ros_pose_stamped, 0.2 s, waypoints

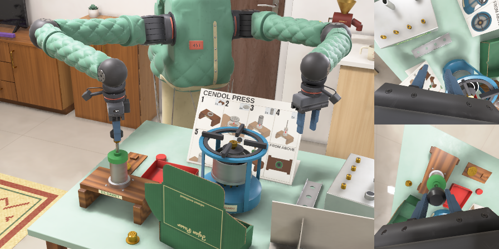R 821 -519 277, 0 0 -100, -100 7 0, 41. L 983 68 301, 0 0 -100, 19 -98 0, 42. Base. Camera 2158 -685 992, -85 26 -45, 28 96 1
right_pose: {position: {x: 0.8213, y: -0.5187, z: 0.2769}, orientation: {x: -0.682, y: 0.731, z: 0.001, w: 0.002}}
right_gripper: {position: 0.0406}
left_pose: {position: {x: 0.9832, y: 0.0678, z: 0.3005}, orientation: {x: -0.995, y: -0.095, z: 0.000, w: 0.001}}
left_gripper: {position: 0.0423}
base: {forward: 0.0000, left: 0.0000, turn_left: 0.000}

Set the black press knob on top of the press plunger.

right_pose: {position: {x: 0.8211, y: -0.5188, z: 0.2738}, orientation: {x: -0.485, y: 0.874, z: -0.003, w: 0.000}}
right_gripper: {position: 0.0312}
left_pose: {position: {x: 0.9831, y: 0.0678, z: 0.3005}, orientation: {x: -0.995, y: -0.095, z: 0.000, w: 0.002}}
